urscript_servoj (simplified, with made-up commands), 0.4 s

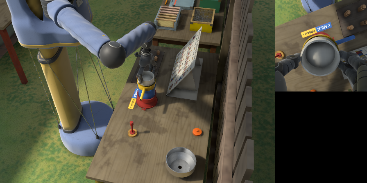R joints 90 51 -108 125 -75 -11 106, 576 -260 226, 0 0 -100, 54 84 0, 94, tips 0 -62 177, 15 55 178, -15 53 178. Torso joints 880. Base. Camera 698 -1681 1507, -9 70 -71, 100 9 -4
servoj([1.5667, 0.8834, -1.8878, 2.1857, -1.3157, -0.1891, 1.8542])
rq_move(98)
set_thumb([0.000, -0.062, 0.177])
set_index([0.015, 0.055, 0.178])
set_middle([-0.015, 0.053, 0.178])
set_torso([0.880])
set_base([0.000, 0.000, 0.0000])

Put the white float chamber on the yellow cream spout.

servoj([1.5967, 0.8705, -1.9583, 2.1757, -1.2625, -0.1964, 1.8473])
rq_move(123)
set_thumb([0.000, -0.047, 0.177])
set_index([0.015, 0.043, 0.178])
set_middle([-0.015, 0.042, 0.178])
set_base([0.000, 0.000, 0.0001])
